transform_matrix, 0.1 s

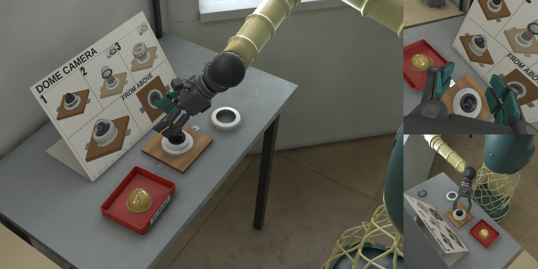R 750 230 136, 61 38 -70, 52 -85 0, 77. Camera 191 935 1017, 37 -58 -73, -85 -52 -1
matrix: 0.597 0.523 0.609 0.750 0.364 -0.852 0.376 0.230 0.715 -0.003 -0.699 0.136; gripper: 0.077

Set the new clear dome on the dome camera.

matrix: 0.629 0.454 0.631 0.759 0.319 -0.891 0.324 0.175 0.709 -0.003 -0.705 0.135
